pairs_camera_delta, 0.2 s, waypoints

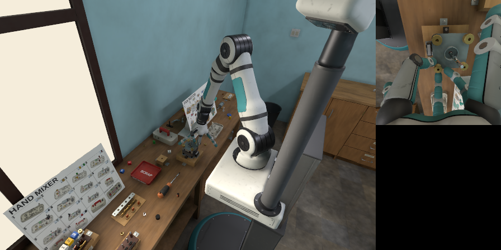R 56 108 1249, -15 82 55, -8 -56 82, 25, tips 0 -20 146, 111 -36 131, 12 17 146, -12 17 146, -112 -37 129. Base. Camera 958, 2 -80 -60

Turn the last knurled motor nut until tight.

position x=+0 y=+0 z=+1 rotation rx=+0.4 ry=-23.0 rz=-17.4 grip=-5 thumb thumb_x=+0 thumb_y=+3 thumb_z=+0 index index_x=+1 index_y=-1 index_z=-1 middle middle_x=-1 middle_y=-3 middle_z=+0 ring ring_x=+1 ring_y=-3 ring_z=+0 little little_x=+0 little_y=+1 little_z=+0 | base forward=+0 left=+0 turn_left=+0.0
